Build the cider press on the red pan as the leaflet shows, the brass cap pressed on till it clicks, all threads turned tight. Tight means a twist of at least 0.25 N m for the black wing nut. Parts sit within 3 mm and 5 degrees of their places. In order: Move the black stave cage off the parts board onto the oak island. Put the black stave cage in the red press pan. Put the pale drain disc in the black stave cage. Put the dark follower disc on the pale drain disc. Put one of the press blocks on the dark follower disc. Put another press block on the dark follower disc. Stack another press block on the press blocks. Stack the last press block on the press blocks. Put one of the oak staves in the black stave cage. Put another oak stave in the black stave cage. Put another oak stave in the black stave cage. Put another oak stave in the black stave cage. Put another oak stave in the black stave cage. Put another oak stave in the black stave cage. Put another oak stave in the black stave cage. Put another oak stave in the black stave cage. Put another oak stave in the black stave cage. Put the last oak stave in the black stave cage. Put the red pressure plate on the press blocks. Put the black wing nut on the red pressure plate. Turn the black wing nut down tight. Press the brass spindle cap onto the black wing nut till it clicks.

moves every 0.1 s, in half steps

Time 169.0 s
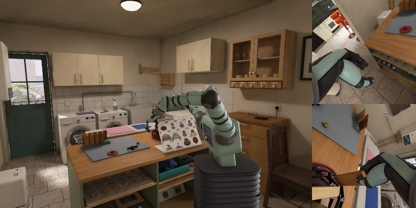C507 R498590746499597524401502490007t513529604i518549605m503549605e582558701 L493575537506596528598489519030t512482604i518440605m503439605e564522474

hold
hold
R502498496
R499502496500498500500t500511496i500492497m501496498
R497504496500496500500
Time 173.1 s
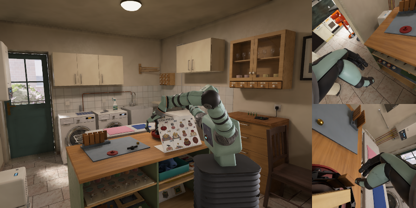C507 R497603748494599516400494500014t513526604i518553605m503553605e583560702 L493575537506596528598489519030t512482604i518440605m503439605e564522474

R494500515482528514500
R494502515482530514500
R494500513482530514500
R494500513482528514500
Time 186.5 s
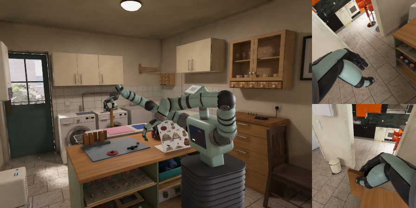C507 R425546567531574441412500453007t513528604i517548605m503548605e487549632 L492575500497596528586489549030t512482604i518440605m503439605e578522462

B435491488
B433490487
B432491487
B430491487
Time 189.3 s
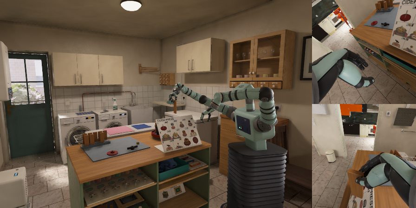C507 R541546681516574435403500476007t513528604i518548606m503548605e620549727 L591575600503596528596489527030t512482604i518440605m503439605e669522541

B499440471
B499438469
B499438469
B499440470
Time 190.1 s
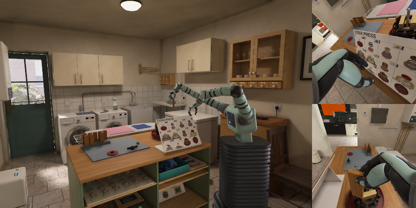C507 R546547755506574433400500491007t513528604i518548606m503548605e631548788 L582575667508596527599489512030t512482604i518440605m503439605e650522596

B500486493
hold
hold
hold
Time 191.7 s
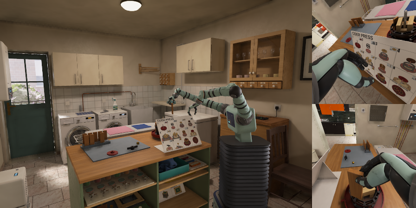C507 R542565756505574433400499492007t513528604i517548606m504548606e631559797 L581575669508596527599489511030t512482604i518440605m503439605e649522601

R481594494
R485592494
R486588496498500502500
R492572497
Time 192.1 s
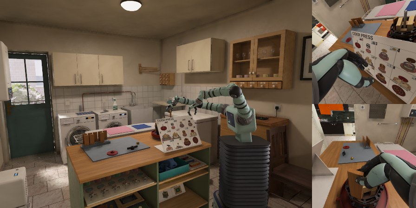C507 R537586755504573432400498493007t513528604i517548606m504548606e630570799 L582575669508596527599489511030t512482604i518440605m503439605e649522601

R500552498e501522504
R502526498e500508500
hold
R504496499
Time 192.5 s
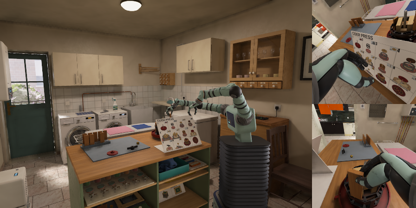C507 R537591755503573431400498493007t513528604i517548606m504548606e631573800 L582575669508596527599489511030t512482604i518440605m503439605e649522601

hold
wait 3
R504494500
hold
hold
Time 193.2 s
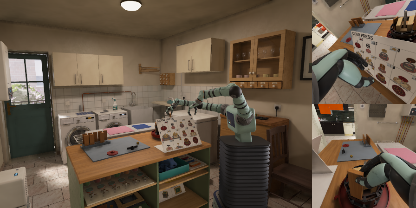C507 R537591755504573431400498493007t513528604i517548606m504548606e631573800 L582575669508596527599489511030t512482604i518440605m503439605e649522601

hold
R500498500
R498502502
R498504504
R500506502
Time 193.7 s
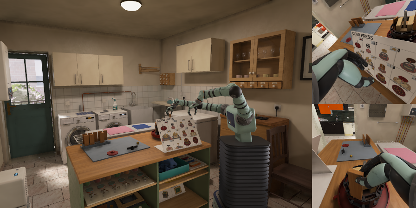C507 R536592756504573432400498493007t513528604i517548606m504548606e630574799 L582575669508596527599489511030t512482604i518440605m503439605e649522601

R502506500
R504506499
R504508499
R502506498
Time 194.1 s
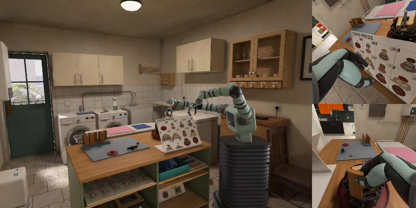C507 R536594756504573432400498493007t513528604i517548606m504548606e630575800 L582575669508596527599489511030t512482604i518440605m503439605e649522601

hold
hold
R508514497502500502500
R511534495503500506500
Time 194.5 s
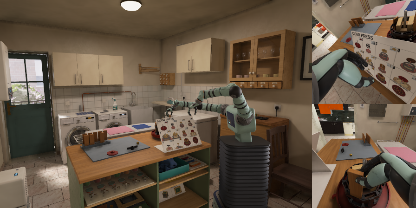C507 R537597756503573432400498493007t513528604i517548606m504548606e631576800 L582575669508596527599489511030t512482604i518440605m503439605e649522601

R508546497
R506546499
R504540499
R502530498
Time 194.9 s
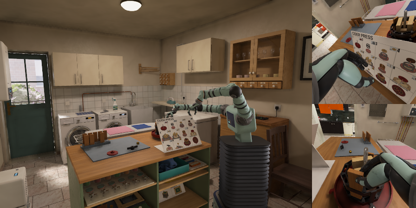C507 R537607756502574433400496493007t513528604i517548606m504548606e632581802 L582575669508596527599489511030t512482604i518440605m503439605e649522601

R502522498
R504518499
R504520499
R502520498
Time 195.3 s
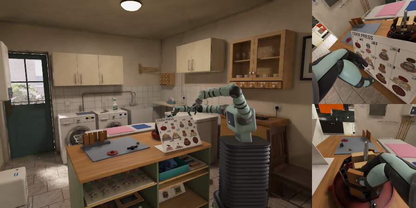C507 R537613756502574432400496493007t513528604i517548606m504548606e632585802 L582575669508596527599489511030t512482604i518440605m503439605e649522601

R502510498
hold
hold
R504488499502500502500
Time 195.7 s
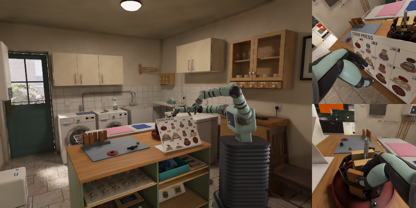C507 R537614755502574432400496493007t513528604i517548606m504548606e632586802 L582575669508596527599489511030t512482604i518440605m503439605e649522601

R502480498
R502478500
R502478498
R502476498
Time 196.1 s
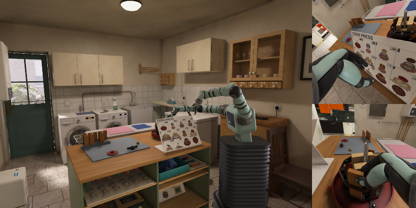C507 R537611756501574433400495493007t513528604i517548606m504548606e632584802 L582575669508596527599489511030t512482604i518440605m503439605e649522601

R502478498502500498500
R504486499
R504492499500500500500
hold
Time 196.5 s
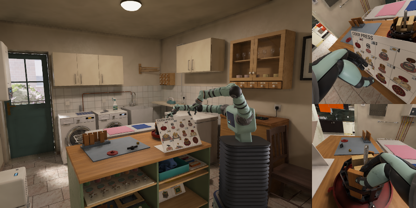C507 R537608756502575434400496493007t513528604i517548606m504548606e632582802 L582575669508596527599489511030t512482604i518440605m503439605e649522601

hold
R502498498
R502502498t500511496m500495497
R502506498
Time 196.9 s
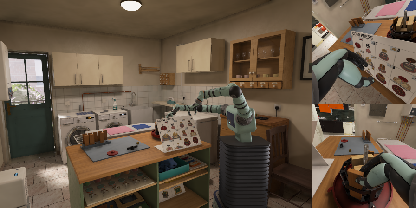C507 R537609756501575433400496493007t513528604i517548605m504548605e632582802 L582575669508596527599489511030t512482604i518440605m503439605e649522601

R502506498498500502500
R502508498
R504508499
R504508499
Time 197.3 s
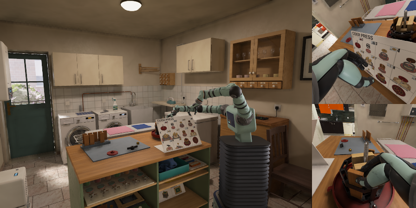C507 R537611755501574433400495493007t513528604i517548605m504548605e632584802 L582575669508596527599489511030t512482604i518440605m503439605e649522601

R502506500
R502506500
R504508499
R504508499
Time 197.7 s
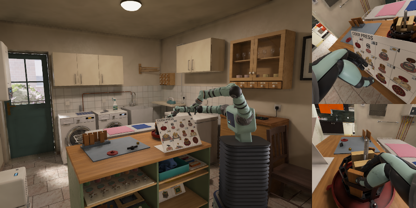C507 R537614755501574433400495493007t513528604i517548605m504548605e632586802 L582575669508596527599489511030t512482604i518440605m503439605e649522601

R502504498
R502500498
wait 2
Rt500506498i500496498m500498499
Rt500499500i500499500m500499500
Ri500501500m500501500
Rt500499500i500502500m500502500
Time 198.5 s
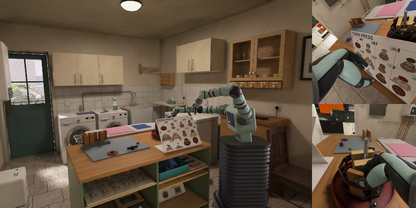C507 R537615755501574433400495493010t513526604i517549606m503549605e632586802 L582575669508596527599489511030t512482604i518440605m503439605e649522601

Rt500499500i500502500m500503500
Ri500502500m500502500
R504480500t500499500e495486495
R504450500i500502500m500501500
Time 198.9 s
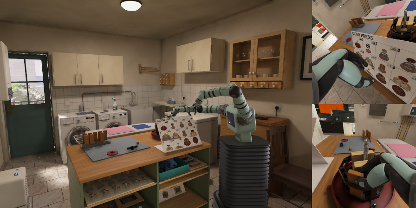C507 R537612756501574433400495493013t513525604i517551605m503551605e632585802 L582575669508596527599489511030t512482604i518440605m503439605e649522601

R512440518500506500500t500501500i500502500m500502500
R524454547500514500500t500501500
R535470575500520500500
R543486592500524498500
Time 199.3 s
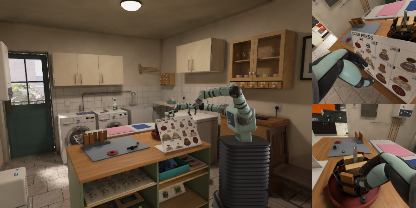C507 R542604768493574433400495505014t513526604i517553606m503553605e639578810 L582575668508596527599489511030t512482604i518440605m503439605e649522601

R548496601498528498500t499500501
R548498601498528500500
R546498598500528500500e566478538
R546498596500528498500e563472530
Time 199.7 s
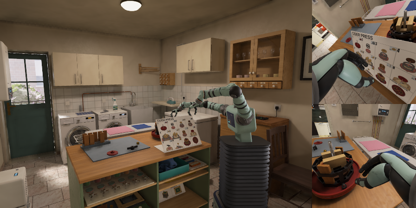C507 R552604791478574436404496527014t512526605i517553606m503553605e656574821 L582575669508596527599489511030t512482604i518440605m503439605e649522601

R546498596498528498500
R546496598500528498500
R546500598500528498500
R544498596500528498500
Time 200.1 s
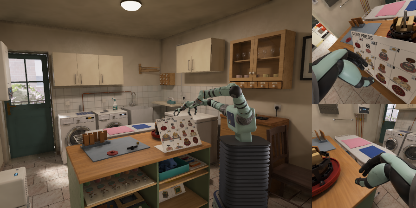C507 R561604814466573441412497548014t512526605i517553606m503553605e670568826 L582575669508596527599489511030t512482604i518440605m503439605e649522601

R544498596500528498500
R544498596500528498500
R546498596500528500500
R546498596500528500500
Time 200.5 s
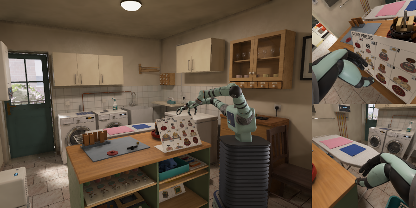C507 R571605836454573450425498566014t512526605i517553606m503553605e680564827 L582575669508596527599489511030t512482604i518440605m503439605e649522601

R544498596500528498500
R544498598500528498500
R544498598500528498500
R546498596500528498500
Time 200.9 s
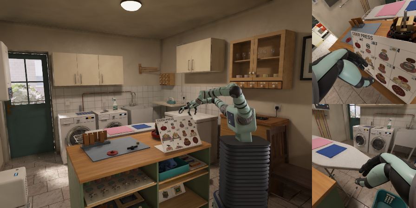C507 R580605859446574460440499580014t512526605i517553606m503553605e684562827 L582575669508596527599489511030t512482604i518440605m503439605e649522601

R546498596500530500500
R544498596500530500500
R544500596500528498500
R544500596500528498500
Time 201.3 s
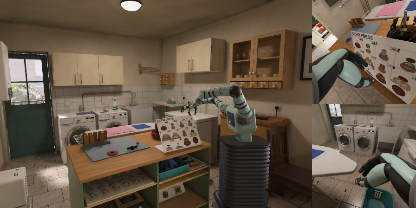C507 R589605881439574472459500591014t512526605i517553606m503553605e685563827 L582575669508596527599489511030t512482604i518440605m503439605e649522601

R540498584500526498500
R530498566502522500500
R519498541502514500500
R510496515
